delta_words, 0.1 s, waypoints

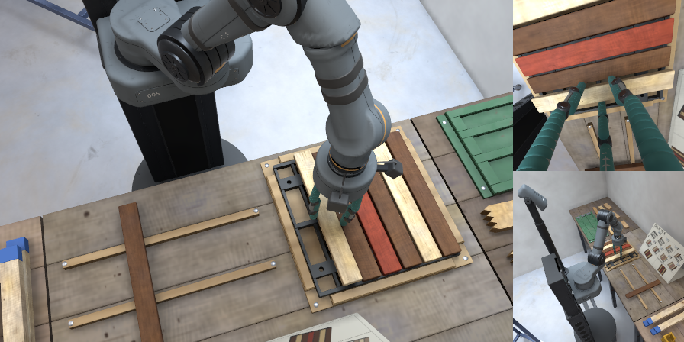R 143 856 374, 0 100 0, 72 0 -69, 54. Camera 918, -1 88 47, 100 1 0

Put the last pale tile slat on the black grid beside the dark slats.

R down 8 near 2 tipaway 0 close 11
